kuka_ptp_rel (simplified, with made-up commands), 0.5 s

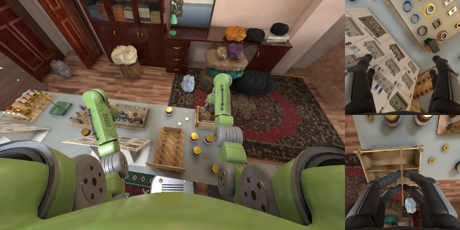R joints 7 12 49 40 46 -128 -43, 583 -259 186, -1 1 -100, 14 99 0, 0, tips 18 -7 146, 18 6 146, -18 6 146, -18 -7 146. L joints 24 -26 76 61 123 144 -129, 429 351 219, 0 0 -100, 67 -74 0, 126, tips 18 74 147, 18 -74 147, -18 -74 147, -18 74 147. Torso joints 836. Base. Camera 103 1 871, 52 1 -85, 2 -100 0

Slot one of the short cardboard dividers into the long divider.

R: PTP_REL {A1 0.63, A2 2.00, A3 -3.67, A4 -0.83, A5 -1.83, A6 3.68, A7 -3.83}
R: GRIP(0.1)
L: PTP_REL {A1 -0.08, A2 0.08, A3 -0.04, A4 -0.05, A5 -0.03, A6 0.00, A7 0.07}
